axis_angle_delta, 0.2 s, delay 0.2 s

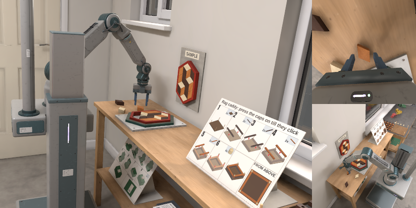R 229 -511 46, 1 0 -100, -35 -94 -1, 57. Base. Camera -1525 226 585, 87 -42 -27, -41 -91 9

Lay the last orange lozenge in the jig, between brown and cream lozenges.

position: 0.0 0.0 -0.3; rotation: -0.77 0.64 0.07 0.3
base: 0.0 0.0 0.0
